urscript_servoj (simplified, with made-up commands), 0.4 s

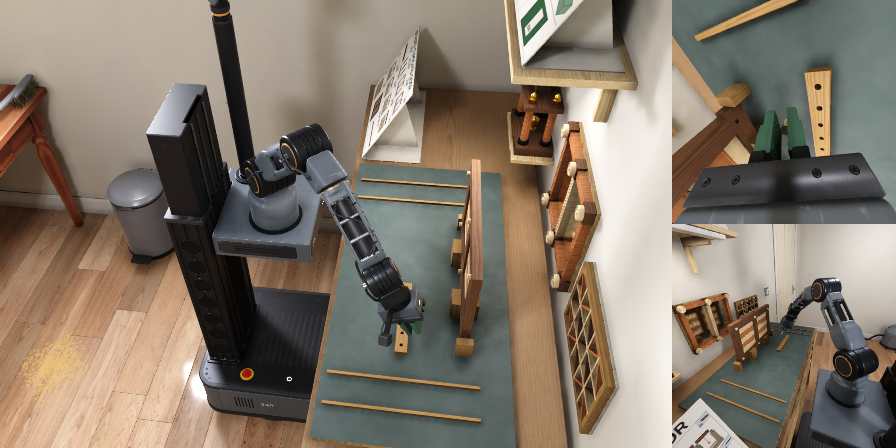R joints 48 37 88 28 41 27, 481 -380 93, 41 0 -91, -91 6 -41, 11. Torso joints 502. Base. Camera 459 -1241 1322, -12 69 -72, 99 14 -3
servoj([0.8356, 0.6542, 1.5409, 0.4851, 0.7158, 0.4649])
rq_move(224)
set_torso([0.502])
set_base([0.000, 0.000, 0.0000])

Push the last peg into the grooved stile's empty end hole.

servoj([0.8935, 0.7030, 1.5853, 0.9742, 0.7750, 0.4861])
rq_move(237)
set_base([0.000, 0.000, -0.0001])
